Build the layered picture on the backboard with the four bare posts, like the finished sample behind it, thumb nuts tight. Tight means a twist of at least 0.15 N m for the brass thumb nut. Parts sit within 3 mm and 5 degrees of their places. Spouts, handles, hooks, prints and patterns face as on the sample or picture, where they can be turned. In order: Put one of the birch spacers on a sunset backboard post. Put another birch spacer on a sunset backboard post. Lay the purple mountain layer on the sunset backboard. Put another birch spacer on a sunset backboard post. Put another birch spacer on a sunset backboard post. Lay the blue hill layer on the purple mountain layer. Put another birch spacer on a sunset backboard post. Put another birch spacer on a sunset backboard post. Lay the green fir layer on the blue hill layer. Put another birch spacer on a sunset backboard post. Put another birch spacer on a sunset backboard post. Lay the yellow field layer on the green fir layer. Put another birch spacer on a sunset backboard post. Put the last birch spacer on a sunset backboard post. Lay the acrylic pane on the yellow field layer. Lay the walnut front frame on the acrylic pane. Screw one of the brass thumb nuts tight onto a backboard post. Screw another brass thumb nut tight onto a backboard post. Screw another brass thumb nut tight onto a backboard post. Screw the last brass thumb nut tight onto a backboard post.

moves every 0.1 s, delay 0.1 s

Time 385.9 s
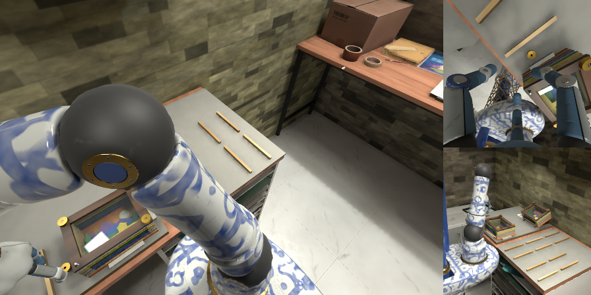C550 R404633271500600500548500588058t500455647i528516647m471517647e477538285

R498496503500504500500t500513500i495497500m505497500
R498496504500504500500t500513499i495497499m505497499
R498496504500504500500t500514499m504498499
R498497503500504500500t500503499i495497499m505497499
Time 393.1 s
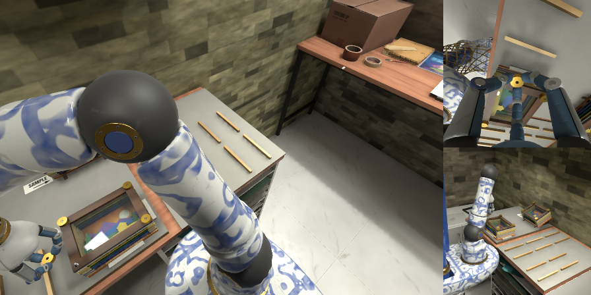C550 R403633280500600500442500581019t500483646i515509647m484509646e477539294

R503499500500464500500e502500509
R504499500500464500500
R504499500500464500500
R503498499500464499500
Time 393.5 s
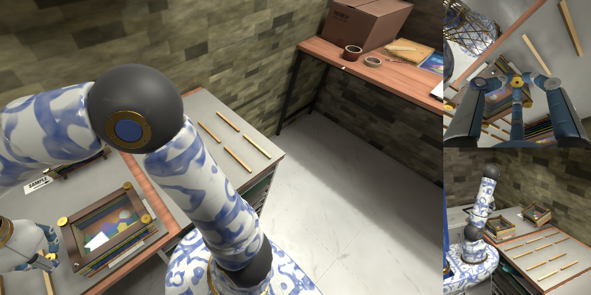C550 R404633280500600500407500538019t500483646i515509647m484509646e478539297

R503498500500464499500
R504499500500464500500
R504499499500464500500
R504498499500465500500e501503511
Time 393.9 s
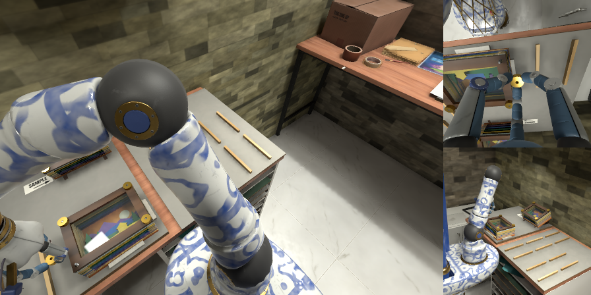C550 R406632280500600500401500483019t500483646i515509647m484509646e479540300

R503498500500464500500
R504499501500464500500
R504499499500464499500
R503498499500464499500
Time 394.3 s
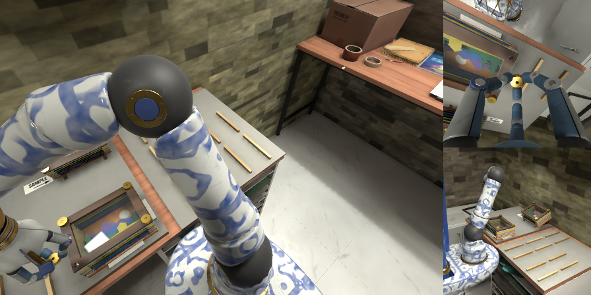C550 R407632280500600500425500434019t500483646i515509647m484509646e479541305

R503498500500464500500
R504499500500463500500e501506514
R504499499500463500500e500507515
R503499500500464500500e500507515
